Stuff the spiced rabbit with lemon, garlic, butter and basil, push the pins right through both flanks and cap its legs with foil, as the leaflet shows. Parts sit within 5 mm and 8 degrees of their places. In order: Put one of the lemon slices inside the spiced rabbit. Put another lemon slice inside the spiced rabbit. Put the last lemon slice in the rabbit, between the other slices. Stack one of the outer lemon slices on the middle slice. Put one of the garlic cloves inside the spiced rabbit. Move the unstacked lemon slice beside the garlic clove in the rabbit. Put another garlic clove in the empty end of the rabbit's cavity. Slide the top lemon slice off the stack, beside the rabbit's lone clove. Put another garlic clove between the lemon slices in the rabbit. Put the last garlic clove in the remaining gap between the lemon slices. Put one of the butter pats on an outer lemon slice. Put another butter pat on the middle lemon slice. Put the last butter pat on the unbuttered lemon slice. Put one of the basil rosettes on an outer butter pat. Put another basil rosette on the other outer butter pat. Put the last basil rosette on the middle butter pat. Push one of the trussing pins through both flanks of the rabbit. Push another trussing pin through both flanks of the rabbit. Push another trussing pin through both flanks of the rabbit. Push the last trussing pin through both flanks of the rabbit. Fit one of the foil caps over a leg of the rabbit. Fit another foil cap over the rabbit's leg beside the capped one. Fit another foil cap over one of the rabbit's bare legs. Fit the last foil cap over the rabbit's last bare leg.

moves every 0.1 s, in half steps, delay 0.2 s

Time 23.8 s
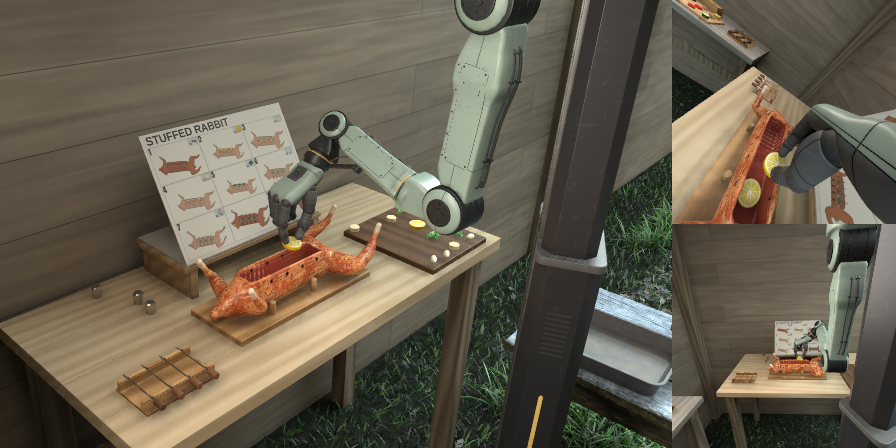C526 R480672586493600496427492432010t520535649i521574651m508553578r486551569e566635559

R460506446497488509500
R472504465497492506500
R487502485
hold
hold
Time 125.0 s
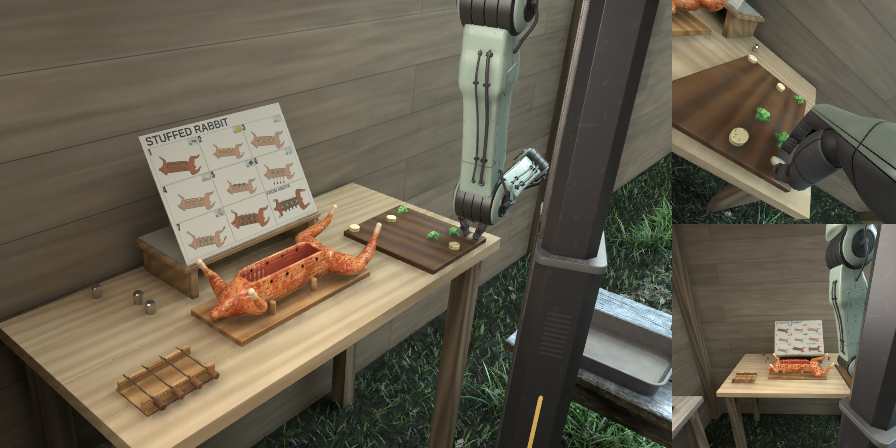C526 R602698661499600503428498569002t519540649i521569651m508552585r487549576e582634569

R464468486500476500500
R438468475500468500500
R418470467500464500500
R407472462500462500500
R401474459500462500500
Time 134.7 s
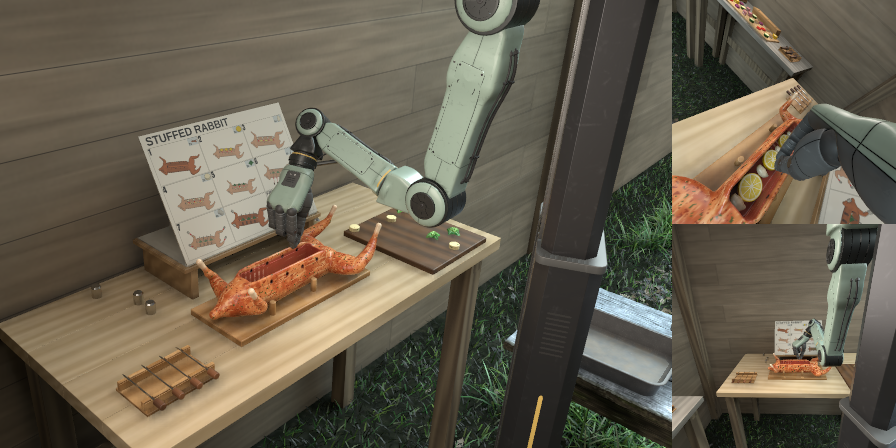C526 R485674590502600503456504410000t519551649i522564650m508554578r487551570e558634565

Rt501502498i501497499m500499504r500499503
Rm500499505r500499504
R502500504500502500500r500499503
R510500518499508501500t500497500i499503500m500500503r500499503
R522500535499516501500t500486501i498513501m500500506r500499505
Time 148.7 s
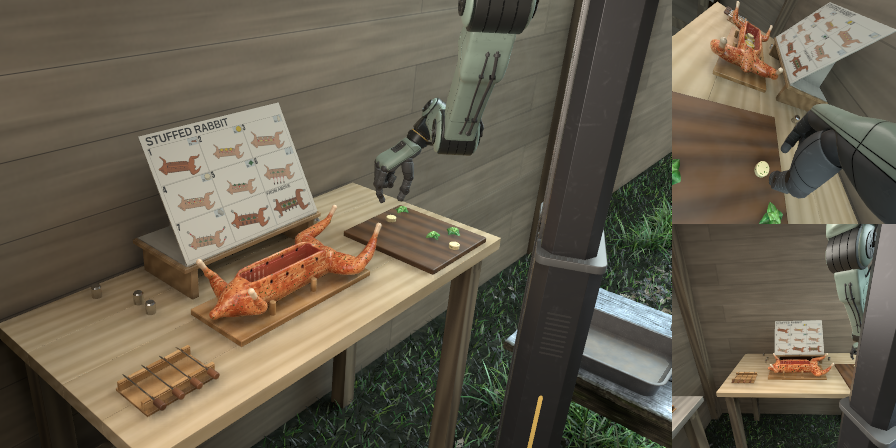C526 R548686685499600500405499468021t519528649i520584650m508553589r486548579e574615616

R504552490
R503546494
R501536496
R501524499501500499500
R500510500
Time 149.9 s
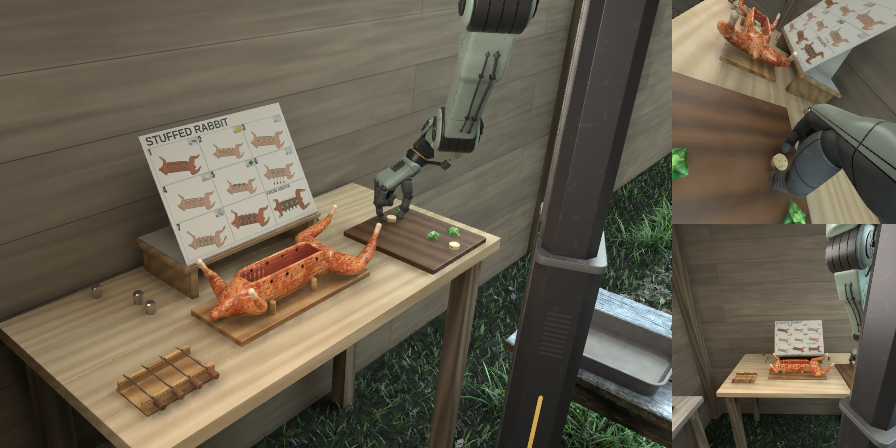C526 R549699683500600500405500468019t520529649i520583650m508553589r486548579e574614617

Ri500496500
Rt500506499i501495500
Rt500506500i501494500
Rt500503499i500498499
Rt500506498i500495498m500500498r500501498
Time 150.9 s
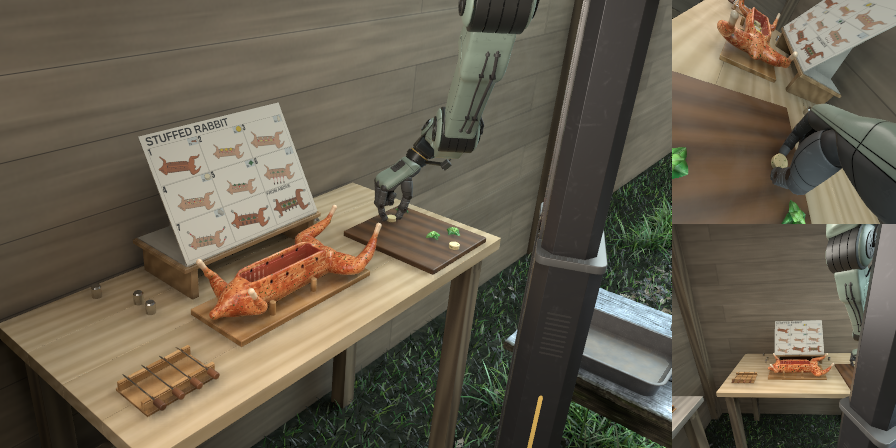C526 R549699684500600500405500468011t519534649i521577650m508553586r486548576e574613617

Rm500500497r500501497
R499500499
R497492497
R496478493
R490466485
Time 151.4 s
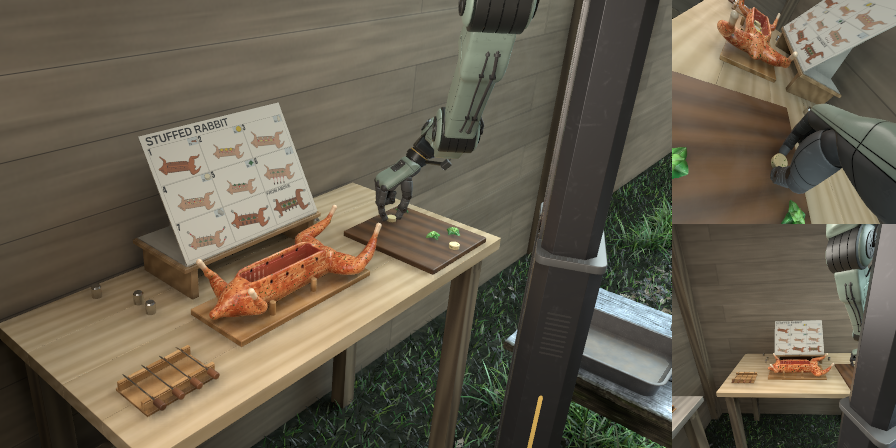C526 R549699683500600500405500468011t520535649i521577650m508553581r486549572e574614617

R478462465500498500500
R466462446500492500500
R456466433499488501500
R448470424497484500500
R444472417497484500500
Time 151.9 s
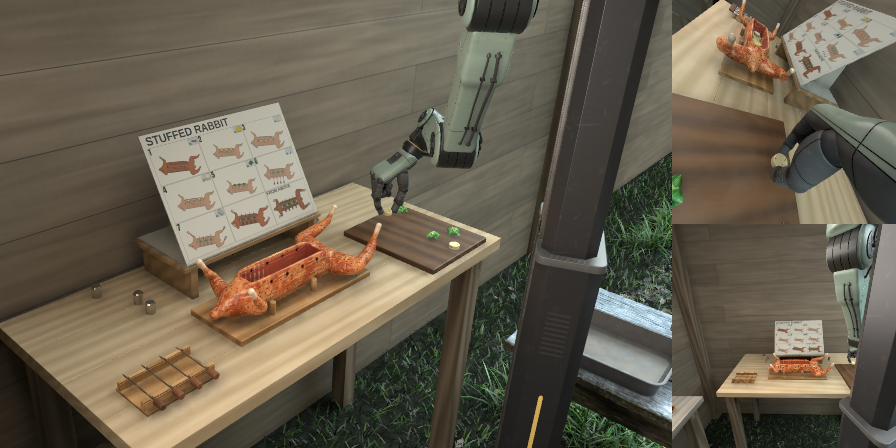C526 R543689675499600501407500464011t520535649i521577650m508553581r486549572e571623603

R441472414499486501500
R441474414499486501500
R441476414497488500500
R439476416497490500500
R439478416499490501500
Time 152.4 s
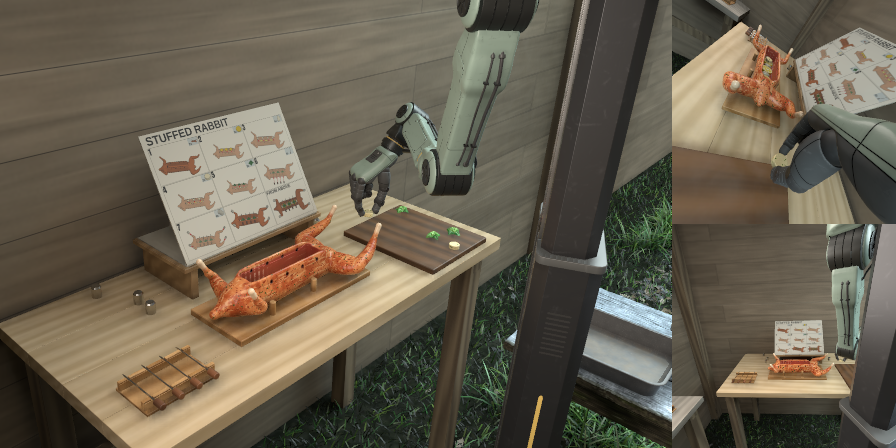C526 R527682652499600501412500452011t520535649i521577650m508553581r486549572e566631585

R439480416499492501500
R438480414497492500500
R437482416499492501500
R437486416499490501500
R438490414499488501500
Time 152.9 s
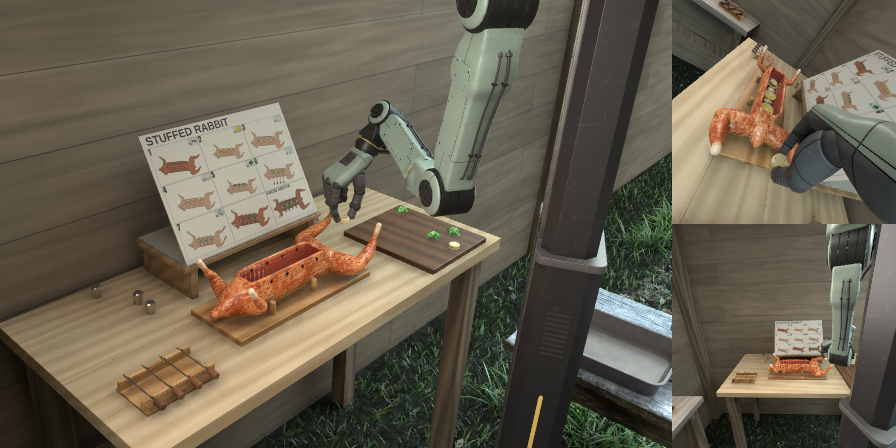C526 R510676629500600500417500445011t520536649i521577650m508553581r486549572e565634571

R438490414499488501500
R438492414499488501500
R437494416497486503500
R438496417497484503500
R441496420499484501500
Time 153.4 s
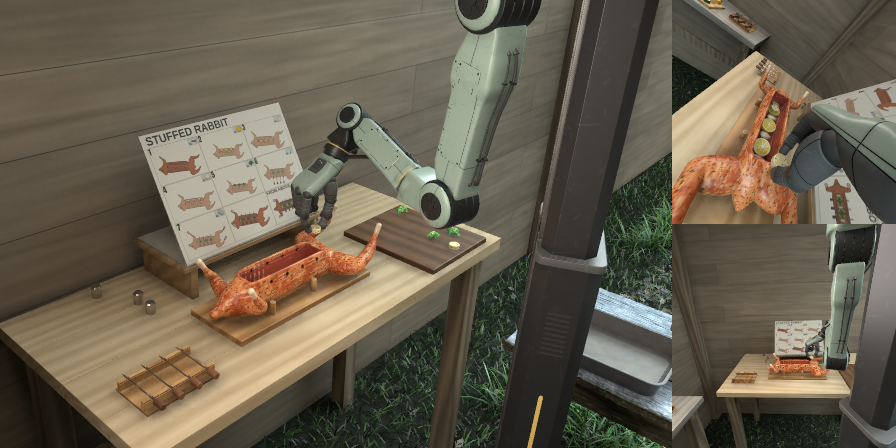C526 R493673605500600501424501436011t520536649i521577650m508553581r486549572e565635563

R445496427499484501500
R456498442497486503500
R472500460497490503500
R488498481
R497498494
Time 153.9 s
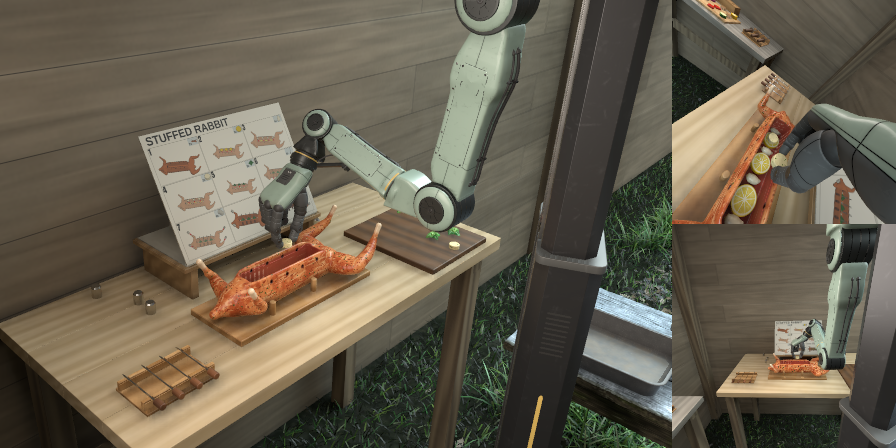C526 R479672586500600500434500425011t520536649i521577650m508553581r486549572e562635562

hold
hold
R503520497
R508538494
R508546494
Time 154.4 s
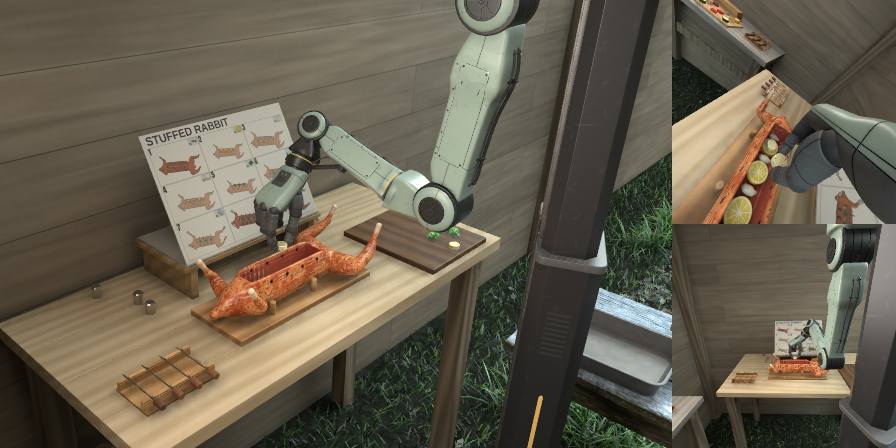C526 R478673585499600500434499425011t520536649i521577650m508553581r486549572e562635561

R504548496
R501546499
R500538500
R500528500
R500520500t501504499i500496499m500500499
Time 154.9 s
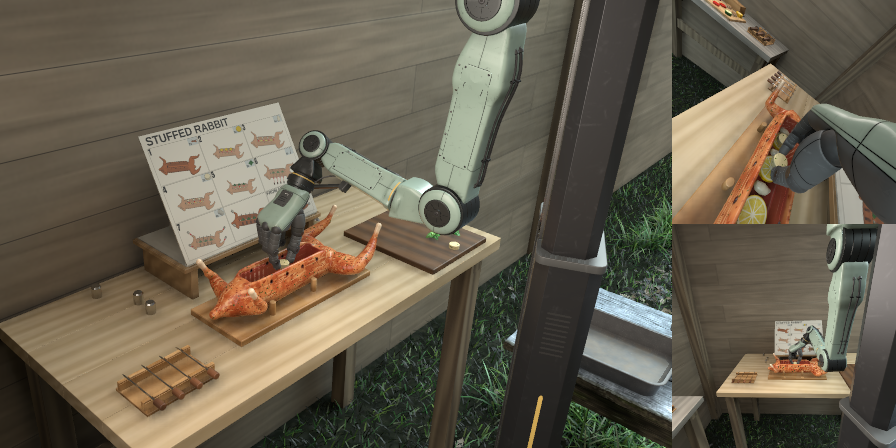C526 R479685584500600499434499425011t520536649i521577650m508553581r486549572e565635560

R501510499t500501500i500499500m500500499
R500502500t500499500i500501500m500500501
R500500500m500500501
Rt500499500i500501500
Rt500499500i500501500
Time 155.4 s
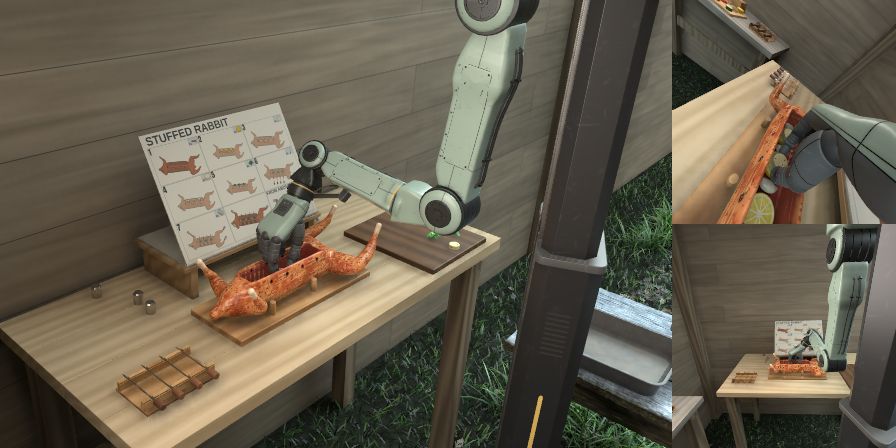C526 R479689584499600499434499425013t520534649i521579650m508553581r486549572e565635559

Rt500498500i500502500
hold
Rt500498500m500500502r500500502
Ri499500500m500499504r500499505
Rm500498505r500499506
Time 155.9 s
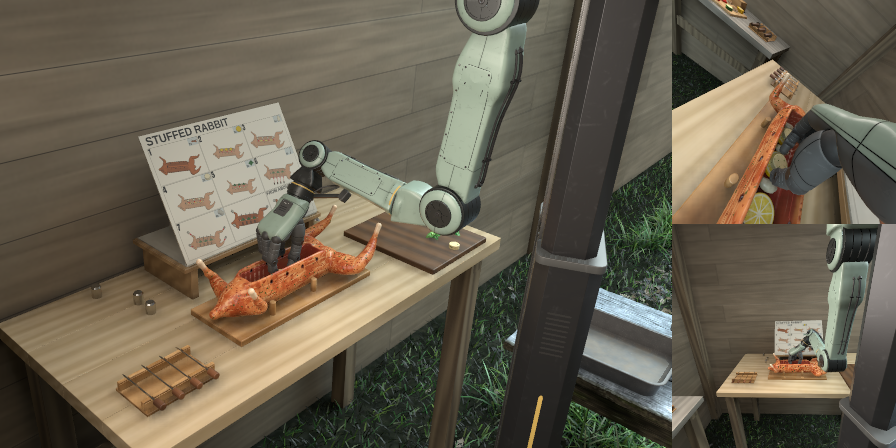C526 R479689583499600500434499425016t519532649i521581650m508553582r486549572e565635559

Rt500500499m500499504r500499505
Rm500500503r500500503
Rm500501503r500500502
hold
R500498500m500501502
R500482500
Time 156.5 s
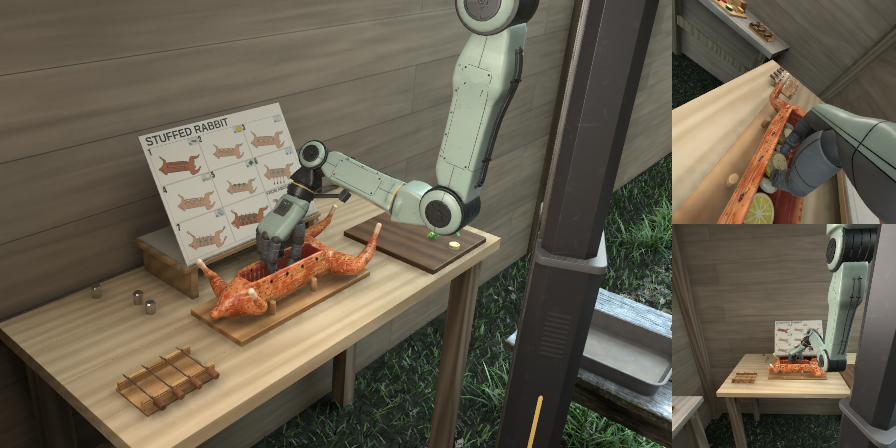C526 R479689583499600500434499425016t519531648i520581650m508552588r486548579e565635559

R500464500
R500444500
R506432503500502500500t500498501i500502500
R532446513499514499500t500497501i500503500
R562472522499524499500
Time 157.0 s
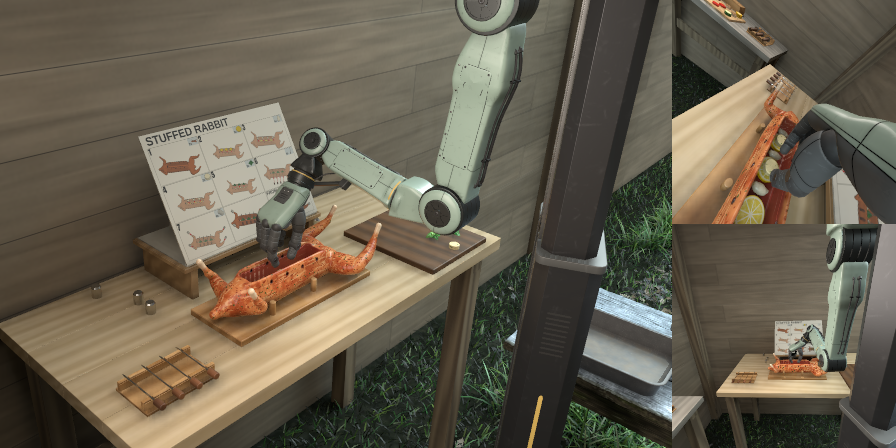C526 R480677584499600500434499425017t519531648i520581650m508553589r486548579e565635560

R584490530500526500500t500499500
R596498535501524499500
R599504538500524497500
R596506538500524497500
R593506538500526497500
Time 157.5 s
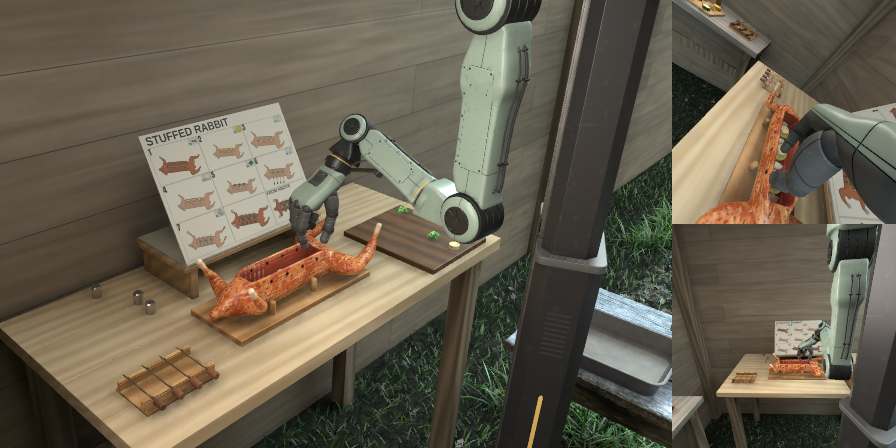C526 R502673592498600499418498442020t519529649i520584650m508553589r486548579e577636549

R589506537500526497500
R586508537501526496500
R586508537501526496500
R583508540501526496500
R582508541501528496500
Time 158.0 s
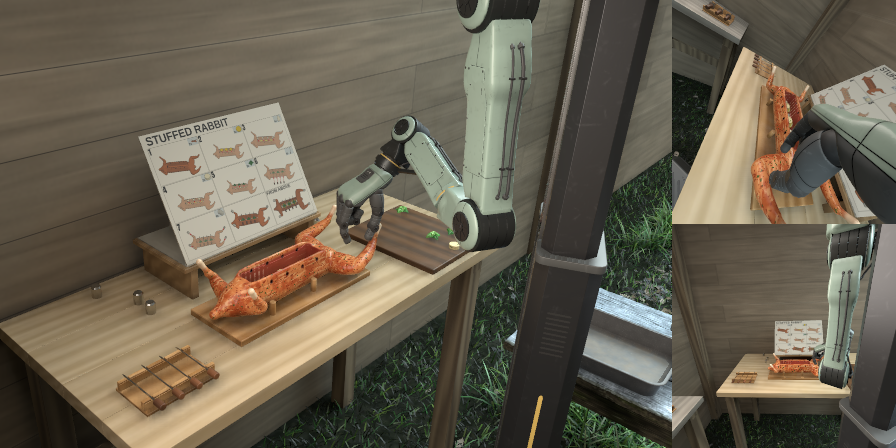C526 R526675603498600499407498464020t519529649i520584650m508553589r486548579e577634538

R582508544500528497500
R584510548500528497500
R586512551501528496500
R585514555501526496500
R584516560500526497500
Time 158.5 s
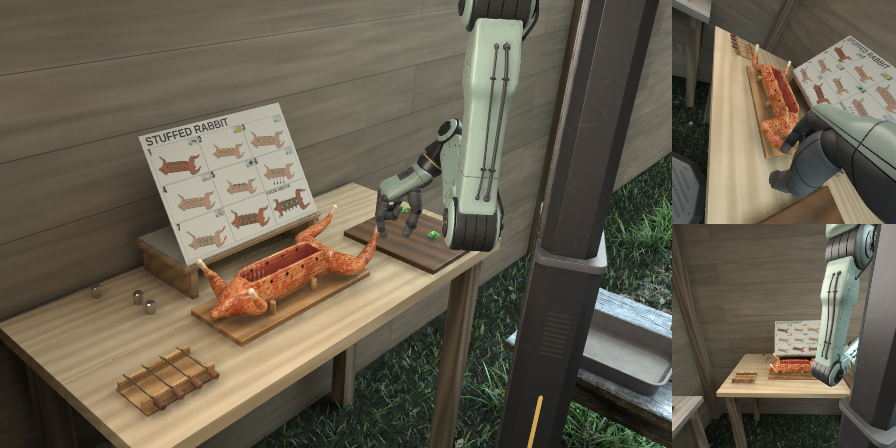C526 R549677615498600500400498490020t519529649i520584650m508553590r486548579e571635539

R583518564500524497500
R583518567500520497500
R580520570501518496500
R577520570501516496500
R573518566500512497500
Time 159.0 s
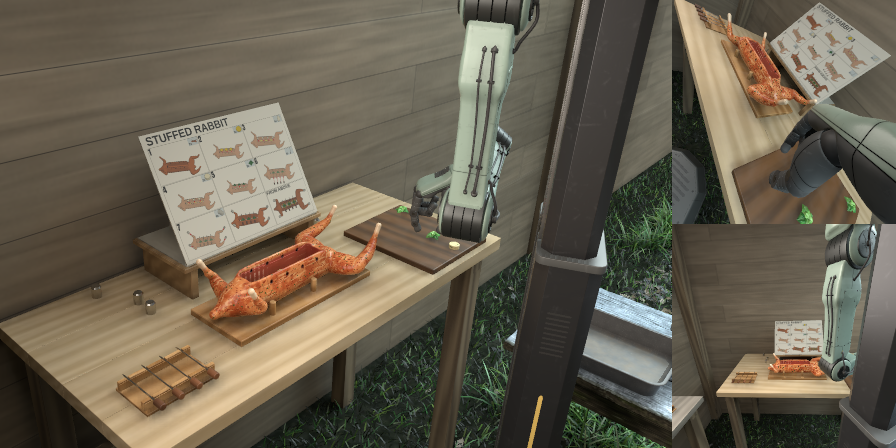C526 R572682633498600500401498512020t519529649i520584650m508553589r486548579e573636555

R567516560501508499500
R554514548501506499500
R538510533
R517504516
hold
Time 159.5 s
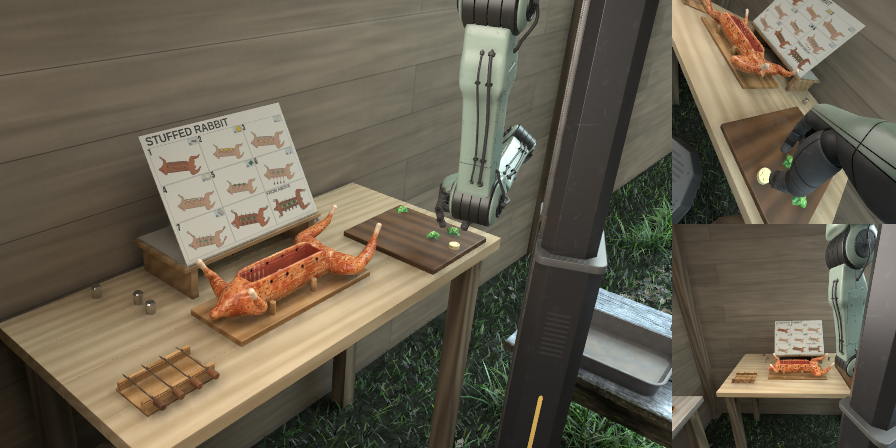C526 R588686647498600499402498519020t519529649i520584650m508553590r486548579e581634570

R500500500
hold
R500506497
R498526493
R497544489
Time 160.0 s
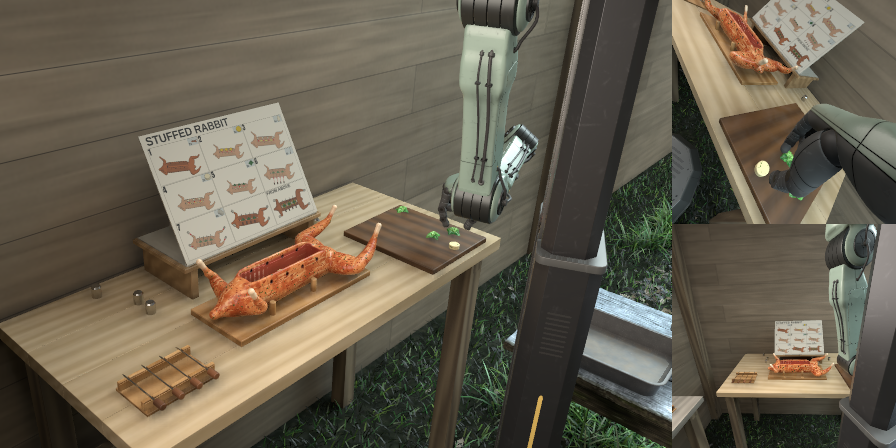C526 R588686648499600500402499519020t519529649i520584650m508553590r486548579e581634570

R497548489
R498546493
R500536497
R501522499
R500510500
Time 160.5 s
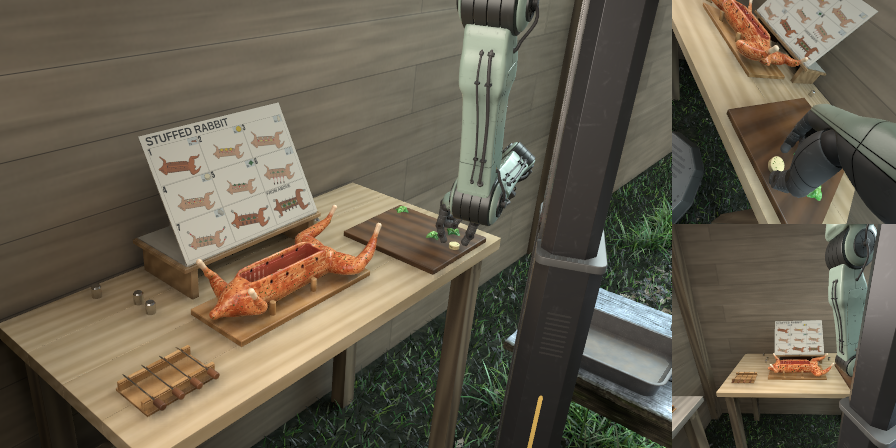C526 R588698645499600500402499519020t519529649i520584650m508553589r486548579e581634569

hold
Rt500499500
hold
Rt500502500i500497500
Rt500505500i500495500
Ri500494500
R500504500500502500500t500506500i501493500
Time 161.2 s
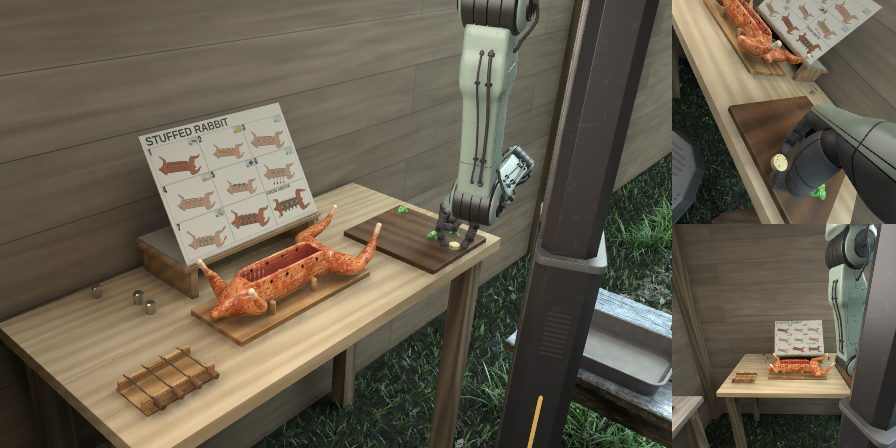C526 R588699645499600500402499519020t520529649i520583650m508553589r486548579e580634569

Rt500506500i501494500
Rt500506500i501493500
Rt500502499i500496499
Rt500506498i501493498m500500497r500500498
R501506499m500499496r500500496
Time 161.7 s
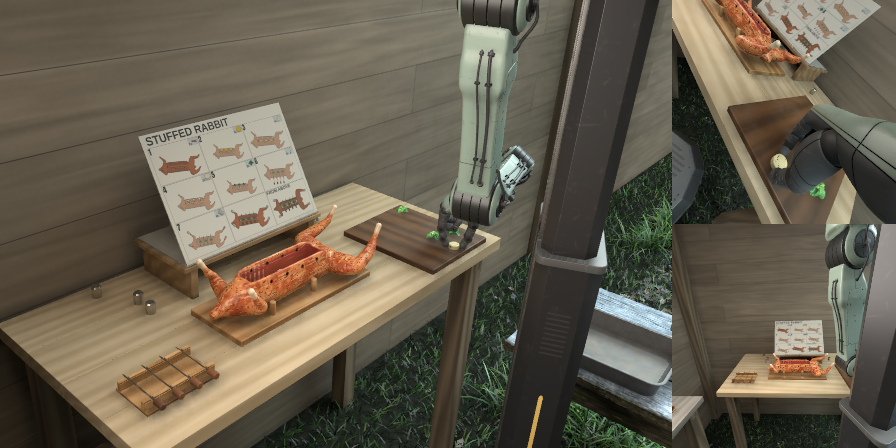C526 R588699646499600500402499520012t519533649i521577651m508553589r486548579e580634569

Rt500507498i501493498
Rt500507499m500500496r500500496
hold
Rm500500496r500501497
R500502500
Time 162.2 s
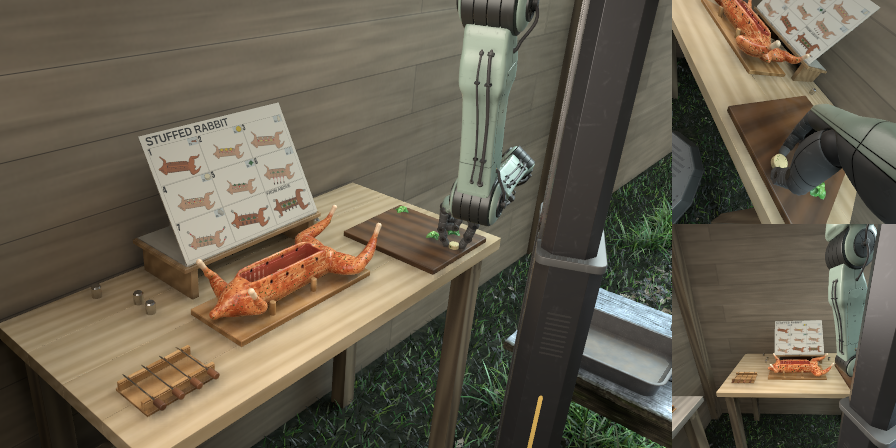C526 R588699646499600500402499520011t519535649i521576650m508553584r486548574e580634569

R500496500t501505499m500500497r500501498
R497486497500498500500
R486470495500492500500
R469462492500486500500
R439464486499478499500
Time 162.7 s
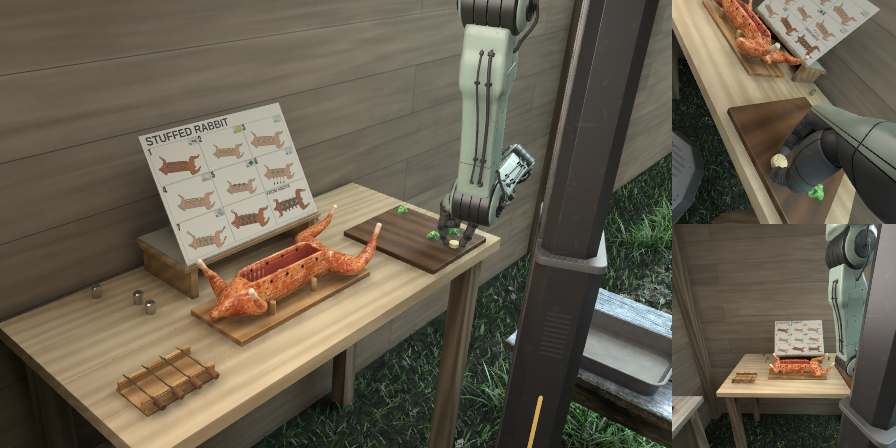C526 R587696645499600500401499517011t520535649i521576650m508553580r486550571e580634568

R414468480499474499500
R403472475500472500500
R400474472500472500500
R400476472500474500500
R401476470499474501500
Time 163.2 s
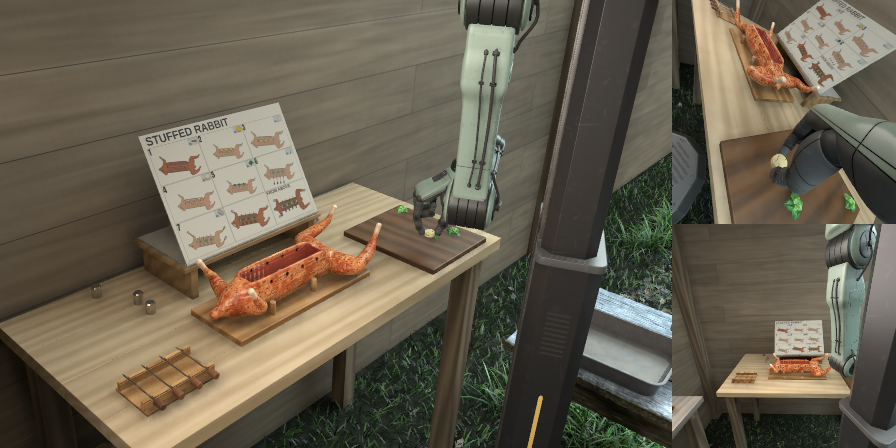C526 R564687639501600500400501493011t520534649i521576650m508553580r486550571e575635563

R401476468499474501500
R400476466500474503500
R400478463500474503500
R404478459500474503500
R407478453499472501500
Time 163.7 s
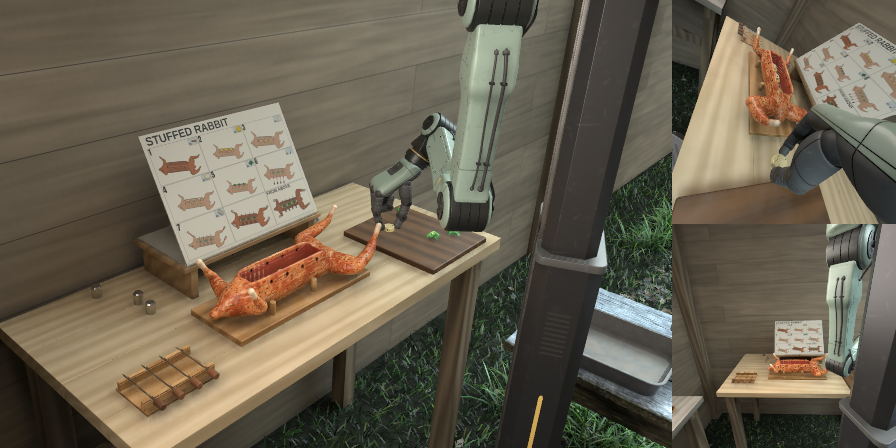C526 R537680630503600501405503468011t520534649i521576650m508553580r486550571e572636560

R408478449499472501500
R409480445500474503500
R410484440500474503500
R413486438499474501500
R417488436499474501500
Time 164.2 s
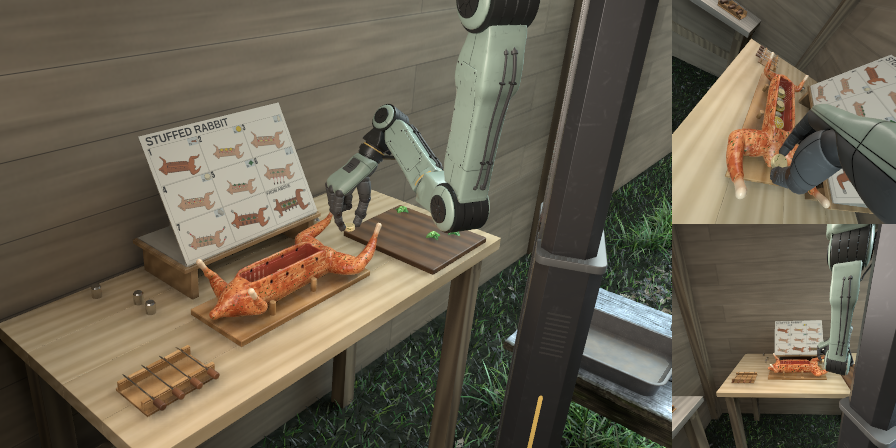C526 R512675616503600502417504445011t520534649i521576650m508553580r486550571e569635561

R422490437499474501500
R427494440497476503500
R441496452499480504500
R459498467500486503500
R480500484499492501500
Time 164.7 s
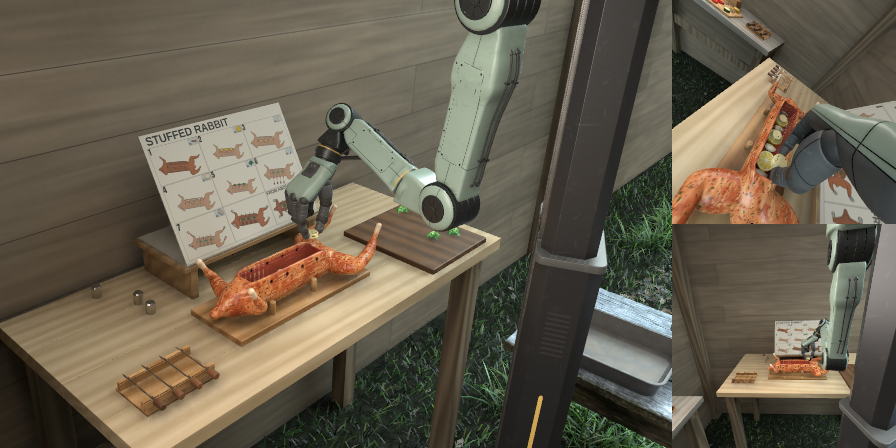C526 R491672599503600503432504427011t520534649i521576650m508553580r486550571e564635563

hold
hold
hold
R504518496
R508536491
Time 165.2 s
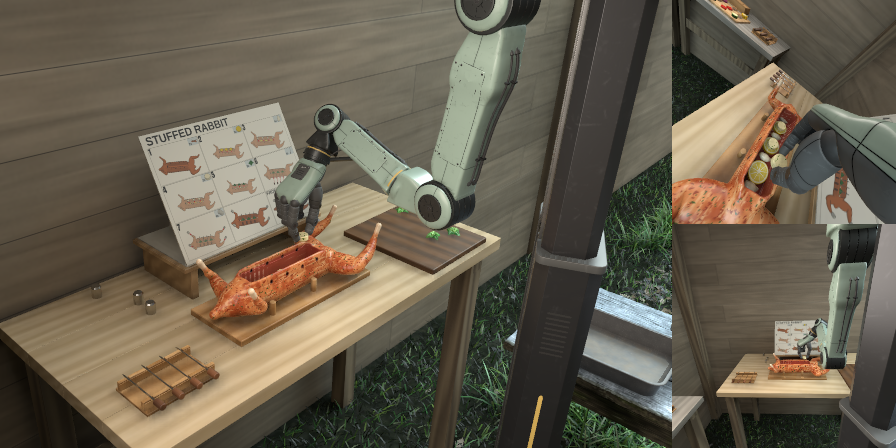C526 R489672597502600503434504425011t520534649i521576650m508553580r486550571e563635564

R507546493
R503548497
R500544500
R500536500
R500528500
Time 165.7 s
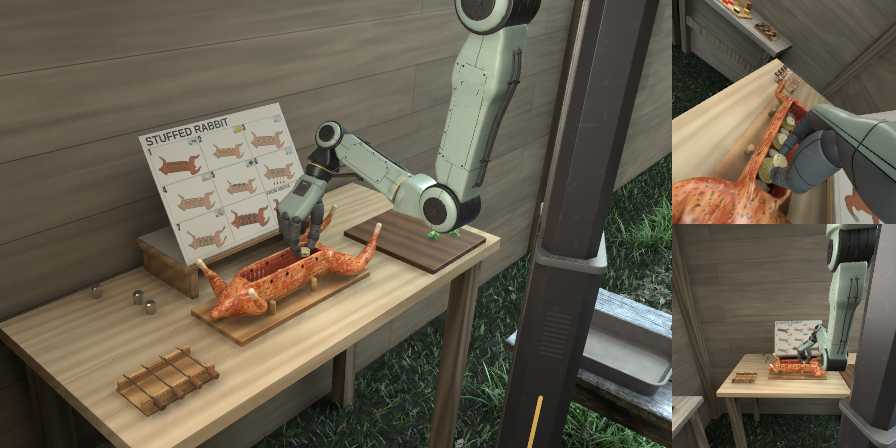C526 R490684596503600502434504425011t520534649i521576650m508553580r486550571e565635561

R501520499t500505499i501495499
Rt500502500i500498500
R500502500t500499500i500501500
hold
Rt500499500i500501500
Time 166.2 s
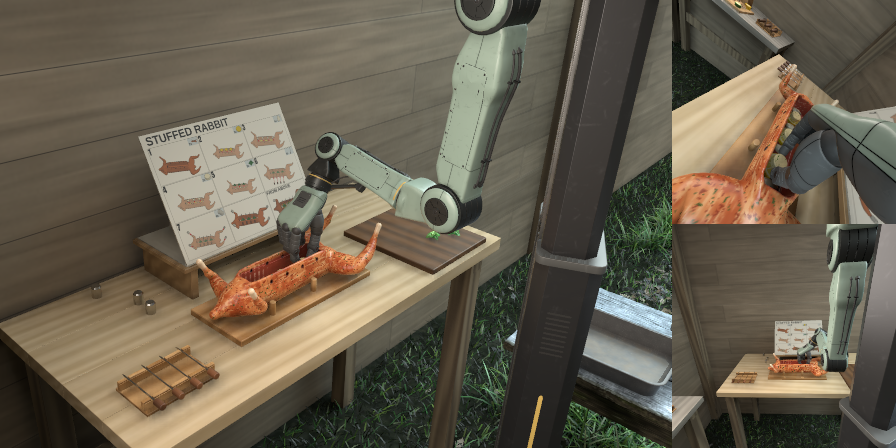C526 R490689596502600503434504425012t520534649i521577651m508553580r486550571e566635561

Rt500499500i500501500
Rt500497500i499503500
hold
Rt500499500m500500502r500500502
hold
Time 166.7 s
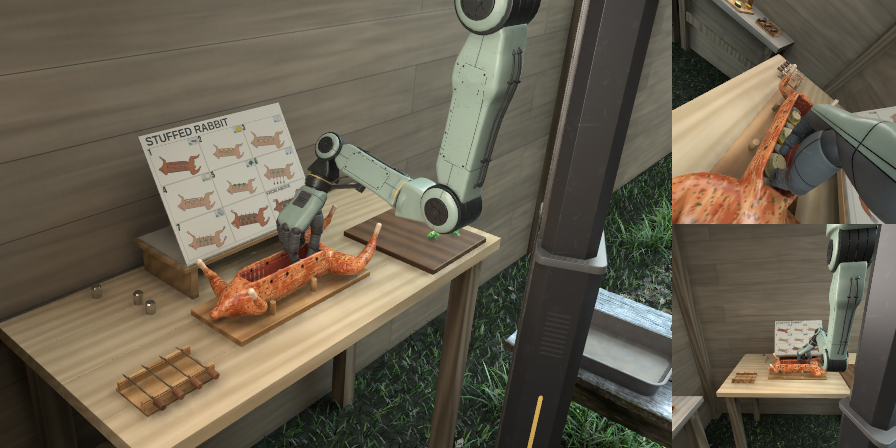C526 R490689596502600503434504425016t520531649i520580651m508553580r486550571e566635561

Rm500500502
hold
Rm500500501
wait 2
R500486500
R500470500
R500454500m500500503r500499503
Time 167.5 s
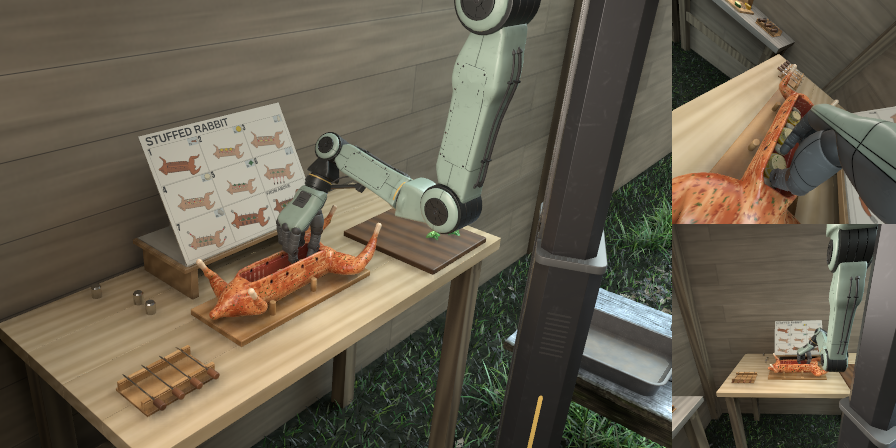C526 R490687596502600503434504425016t520531649i520581651m509552583r486550573e566635561

R500446500t500501500r500499504
R500448500r500499505
R500458500m499500503
R499478501r500500502
Rm500500503
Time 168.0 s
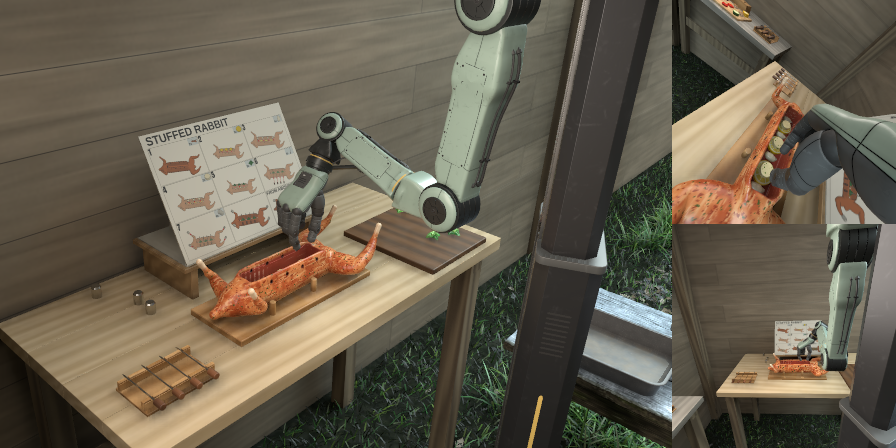C526 R490674596502600503434504425015t520532649i520581651m508552586r486548578e565635562

R500500500m500500503r500500501
hold
R501500501500502500500t500503500i501496500
R513500512500508500500t500503499i501495499m500501500
R528498526500518500500t500506498i501493498m500500497r500500497
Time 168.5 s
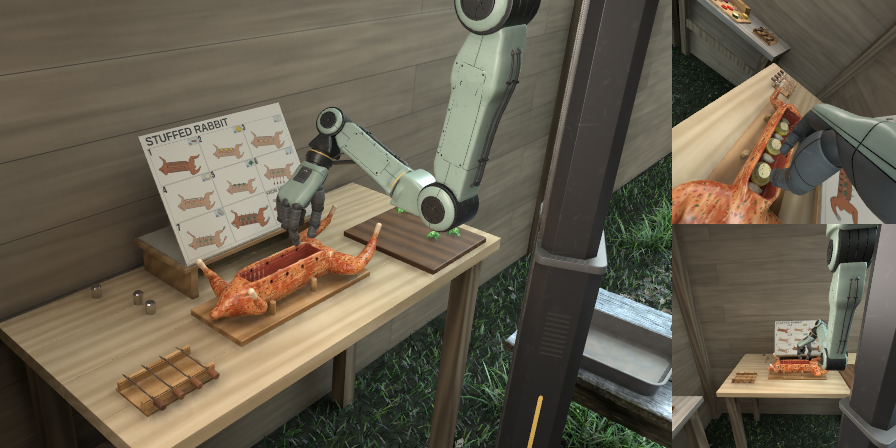C526 R490674596502600503434504425014t520533649i520580651m508552590r486548580e564635562

R541498538499526501500t499500500i500498500m500501500r501500500
R551498545500532500500t500503500i500497500m500500499r500500499
R555498549500536500500t500503500i500497500m500500497r500501497
R555500552500536500500t500500501i500501500m500500501r500500501
R557504551501536499500t500498500
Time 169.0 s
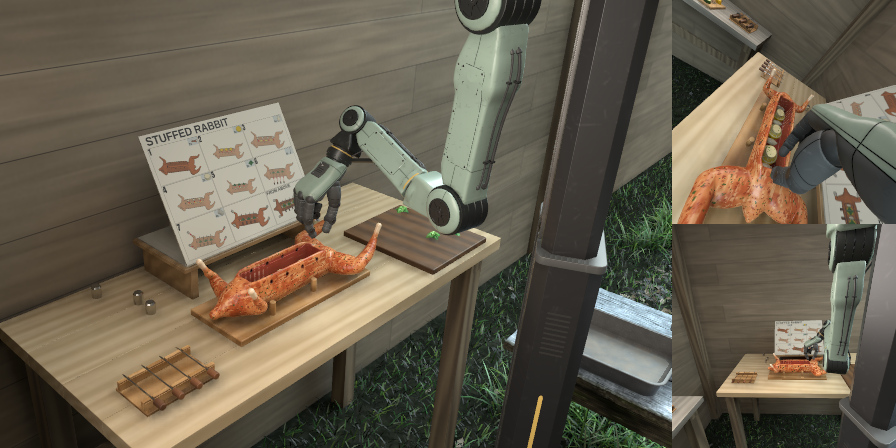C526 R502673607502600501417502445006t520538648i521573650m508552588r487549578e570636558

R557504551501536499500
R557504551501538499500
R558506549501538499500
R559508548501536499500
R559510548501536499500
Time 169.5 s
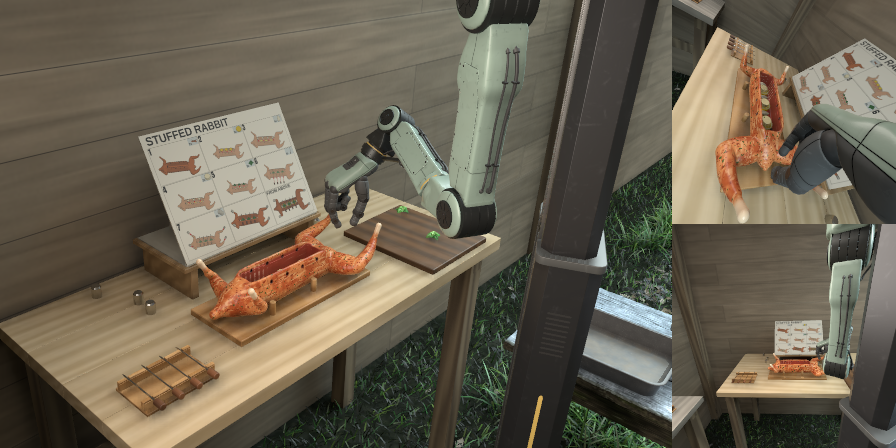C526 R518674621502600500403501477009t519536648i521576650m508553590r487548580e573636554

R558510546501536499500
R559512545501538499500
R559512542501538499500
R559512542501536499500
R559512542501536499500
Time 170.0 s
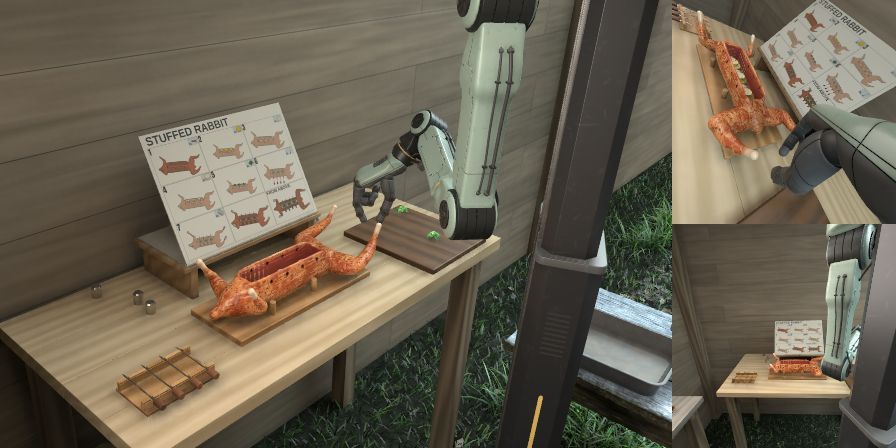C526 R534677633501600499401501513010t520536648i521576650m508553590r487548580e573636551

R559512542501538499500
R559512539501538499500
R561512538501536499500
R561510538501536499500
R559510539501538499500
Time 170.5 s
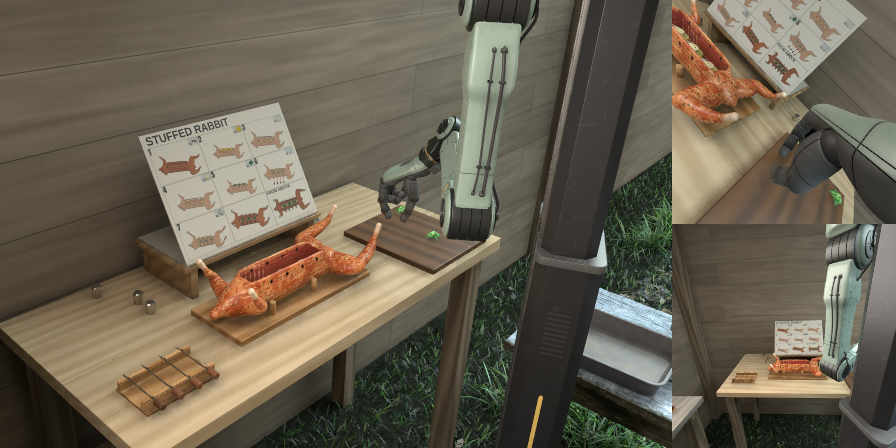C526 R551680645500600499411500546010t520536648i521576650m508553590r487548580e572636551

R559510539501538499500
R561510538501536499500
R561510538501536499500
R559510536501538499500
R558510535501536499500
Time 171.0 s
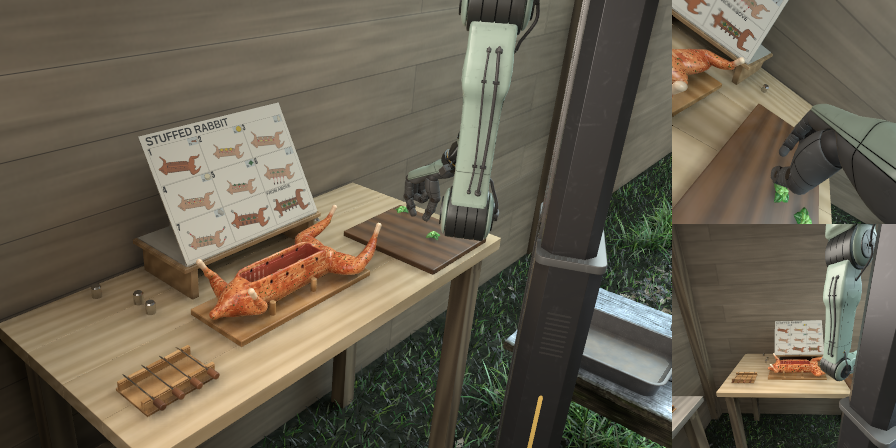C526 R568683655499600499433500574010t520536648i521576650m508553590r487548580e573636553

R555508532501532499500
R545506526501526499500
R532506519501520499500
R514504511501510499500
hold
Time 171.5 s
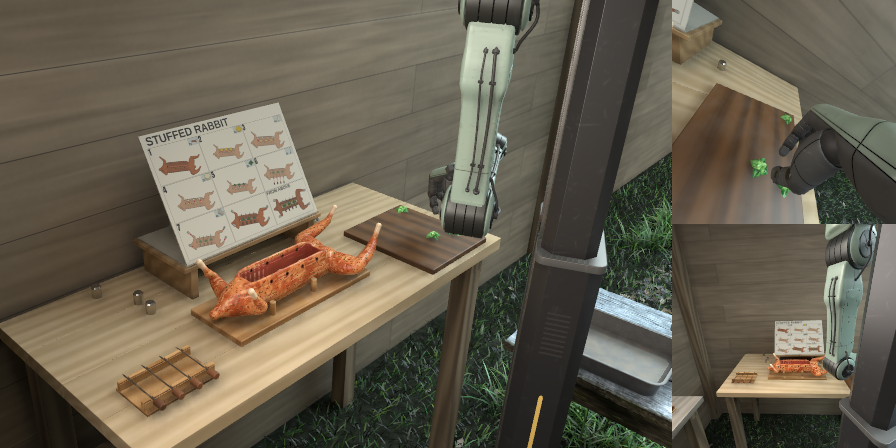C526 R581685663499600500456500590010t520536648i521576650m508553590r487548580e574636556

hold
hold
R500524500501504499500
R501548499500506500500
R500552497
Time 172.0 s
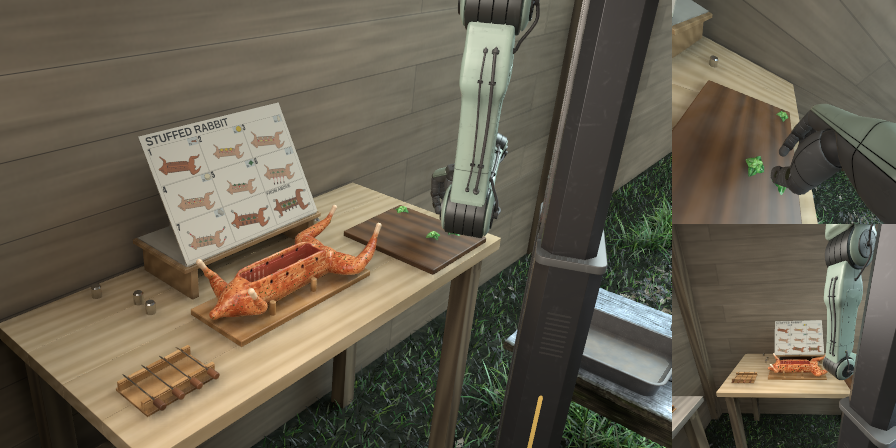C526 R581687663500600500458499591010t520536648i521576650m508553590r487548580e573636556

R499544499
R493534496501498499500
R487524493501494499500
R484512488500484500500
R481502482500476500500
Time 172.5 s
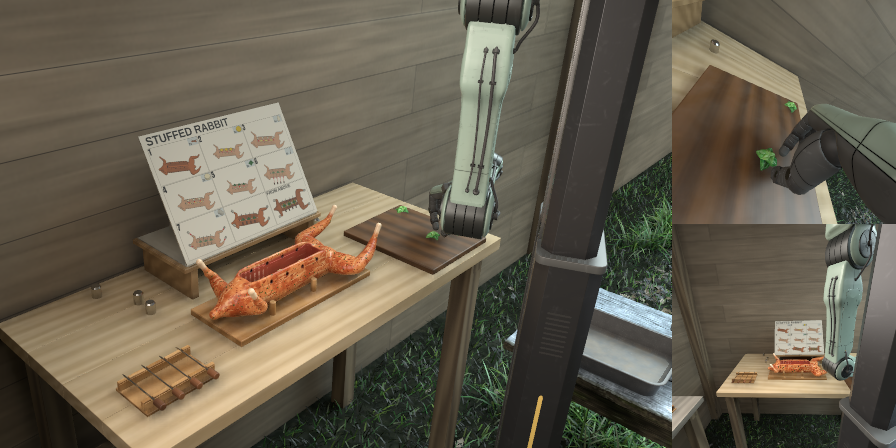C526 R580699662500600500457500590010t520536648i521576650m508553590r487548580e573636555

R481500479500468500500
R481500479500464500500
R482500478500462500500
R484500474499462501500
R485500469499462501500
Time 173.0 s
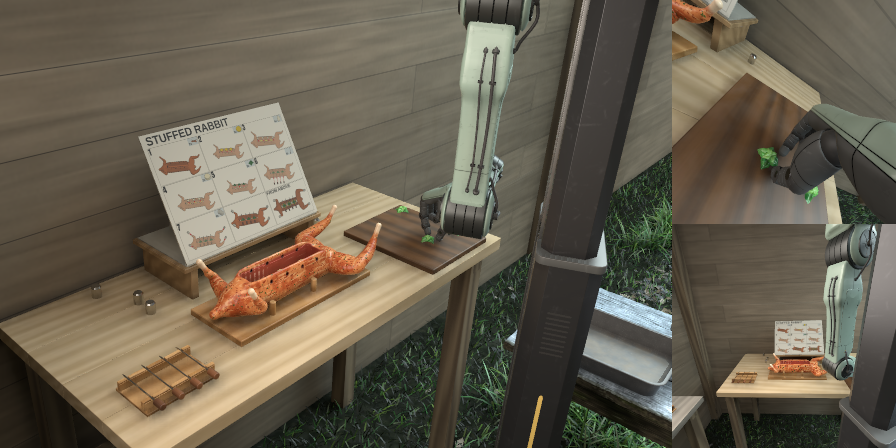C526 R575699657500600501432500573009t520536648i521576650m508553590r487548580e573636556

R486500465499462501500
R489500456499462501500
R490500449499464501500
R494500442499468501500
R497500439499472499500
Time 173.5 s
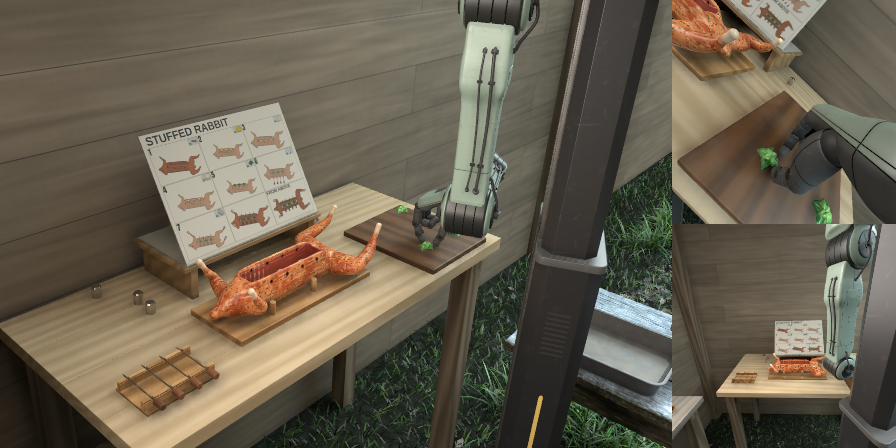C526 R571699646499600501410499544009t520536648i521576650m508553590r487548580e573636555

R500500442499472499500
R501502446497468500500
R500500453497466500500
R500500456497466500500
R497502462497470500500
